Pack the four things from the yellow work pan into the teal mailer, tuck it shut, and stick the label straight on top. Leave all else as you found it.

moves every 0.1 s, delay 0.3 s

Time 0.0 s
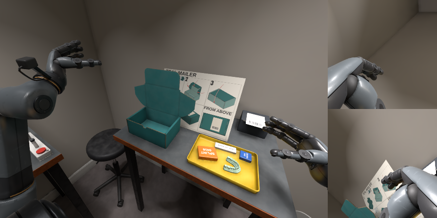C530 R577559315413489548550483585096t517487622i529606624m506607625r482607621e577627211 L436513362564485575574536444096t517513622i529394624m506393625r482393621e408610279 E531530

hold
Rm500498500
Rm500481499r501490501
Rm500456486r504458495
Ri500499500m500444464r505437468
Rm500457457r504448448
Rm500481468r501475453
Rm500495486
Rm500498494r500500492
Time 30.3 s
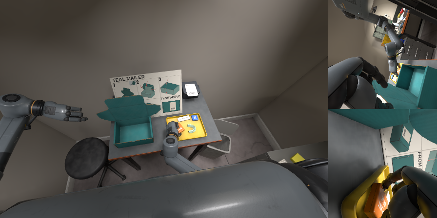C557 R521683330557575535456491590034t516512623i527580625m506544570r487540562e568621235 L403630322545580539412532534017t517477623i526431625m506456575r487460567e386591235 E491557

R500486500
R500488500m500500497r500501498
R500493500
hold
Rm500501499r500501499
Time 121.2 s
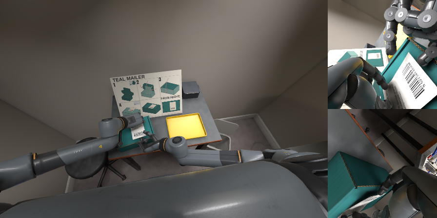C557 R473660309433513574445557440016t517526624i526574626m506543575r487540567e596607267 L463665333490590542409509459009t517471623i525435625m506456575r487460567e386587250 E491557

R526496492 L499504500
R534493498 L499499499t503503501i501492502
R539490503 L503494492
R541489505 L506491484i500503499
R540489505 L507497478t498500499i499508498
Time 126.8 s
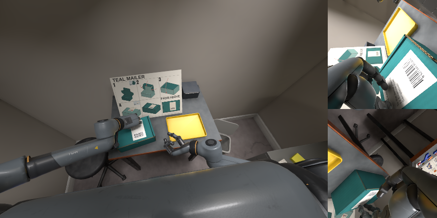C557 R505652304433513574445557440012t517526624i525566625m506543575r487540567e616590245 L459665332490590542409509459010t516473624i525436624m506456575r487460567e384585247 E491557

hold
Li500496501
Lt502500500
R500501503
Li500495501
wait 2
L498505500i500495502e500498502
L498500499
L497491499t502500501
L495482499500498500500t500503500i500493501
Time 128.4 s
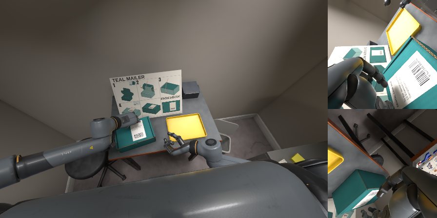C557 R505653304433513573445557440012t517526624i525566625m506543575r487540567e616590244 L455659330488591540411508454017t518475624i526428626m506456575r487460567e381579244 E491557

L460482487500483501500
L469487490500487501500
L480491494501491501500
L490496497500495500500
L497499499500498500500
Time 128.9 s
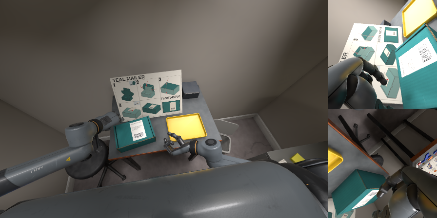C557 R505653304433513573445557440012t517526624i525566625m506543575r487540567e616590244 L433647322476591534431508428027t517484624i526423625m506456575r487460567e375567226 E491557

hold
hold
hold
hold
hold
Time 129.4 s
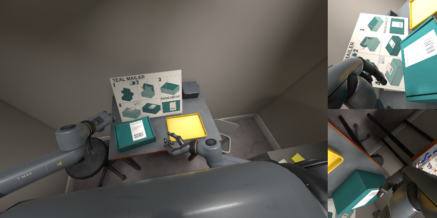C557 R505653304433513573445557440012t517526624i525566625m506543575r487540567e616590244 L429645321473591533436508424027t517484624i526423625m506456575r487460567e375566224 E491557

hold
hold
hold
hold
hold
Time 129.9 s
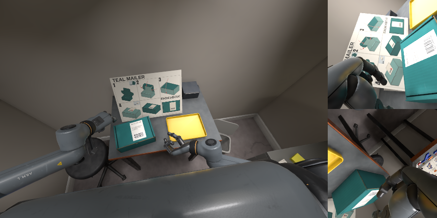C557 R505653304433513573445557440012t517526624i525566625m506543575r487540567e616590244 L429646321473591533436508424027t517484624i526423625m506456575r487460567e375566224 E491557

hold
hold
hold
hold
hold
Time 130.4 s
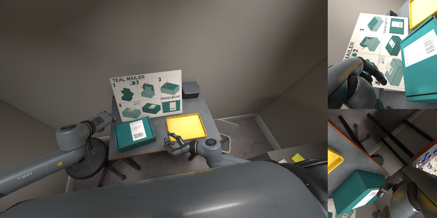C557 R505653304433513573445557440012t517526624i525566625m506543575r487540567e616590244 L429646321473591533436508424027t517484624i526423625m506456575r487460567e375566224 E491557

done
